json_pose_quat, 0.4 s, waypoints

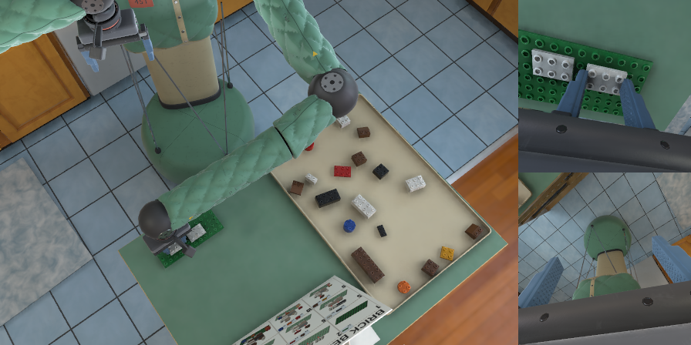R 490 -83 449, 0 0 -100, 0 -100 0, 110. L 789 -94 36, 0 0 -100, 40 -92 0, 41. Camera 1204 79 1335, -40 7 -91, 22 97 -3
{"right": {"position": [0.490, -0.083, 0.449], "rotation": [0.000, -1.000, 0.000, -0.002], "gripper": 0.110}, "left": {"position": [0.789, -0.094, 0.036], "rotation": [0.001, -0.979, -0.203, 0.001], "gripper": 0.041}}

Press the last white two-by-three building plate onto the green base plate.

{"right": {"position": [0.489, -0.083, 0.449], "rotation": [-0.001, -1.000, 0.000, 0.001]}, "left": {"position": [0.788, -0.094, 0.033], "gripper": 0.031}}
